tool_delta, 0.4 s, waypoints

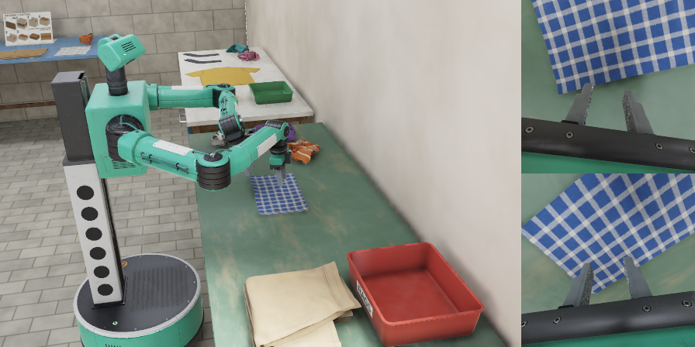R 56 875 1698, 8 99 7, 28 -9 95, 40. L -70 875 1791, 32 95 8, -27 17 -95, 40. Base. Camera 968, -1 45 89, 100 3 0

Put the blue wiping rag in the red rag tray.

R470561530511520461503 L524529526495493461505 B500500500
